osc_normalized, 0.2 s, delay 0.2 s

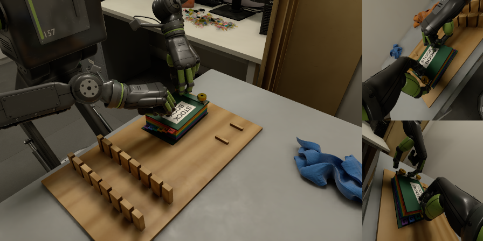R 461 35 861, 22 38 -90, 44 78 44, 0, tips 21 44 80, 17 51 125, 6 44 74, -10 40 67, -23 39 60. L 411 144 876, 1 -1 -100, -92 39 -1, 38, tips 16 -20 124, 23 -74 125, 4 -72 125, -10 -41 59, -22 -41 53. Base. Camera 870 -369 1314, -51 58 -64, 75 66 -1

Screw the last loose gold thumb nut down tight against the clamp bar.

[0.000, 0.000, 0.000, 0.000, 0.000, 0.000, 1.00, 0.000, 0.000, 0.000, 0.000, 0.000, 0.000, 0.000, 0.000, 0.000, 0.000, 0.000, 0.000, 0.000, 0.000, 0.000, 0.002, 0.002, 0.085, 0.010, 0.014, 0.107, 0.15, 0.000, 0.000, 0.000, 0.000, 0.000, 0.000, 0.000, 0.000, 0.000, 0.000, 0.000, 0.000, -0.002, 0.001, 0.005, 0.000, 0.000, 0.000]
